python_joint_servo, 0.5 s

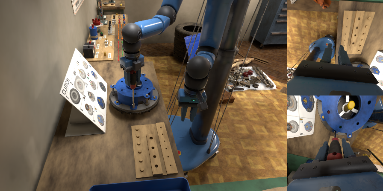R joints -54 41 59 0 -99 -66, 425 256 241, 0 0 -100, -87 -49 0, 43. L joints 61 -9 122 0 -112 -159, 222 472 202, 1 2 -100, 99 -14 1, 24. Torso joints 836. Base. Camera 458 990 742, -9 -78 -63, -99 10 1
right.servo_j([-0.940, 0.710, 1.023, -0.001, -1.730, -1.145])
right.gripper.move(0.043)
left.servo_j([1.065, -0.153, 2.122, 0.002, -1.949, -2.779])
left.gripper.move(0.024)
torso.move(0.836)
base.move(0.000, 0.000, 0.000)

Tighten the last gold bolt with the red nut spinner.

right.servo_j([-0.940, 0.714, 1.016, -0.001, -1.728, -2.321])
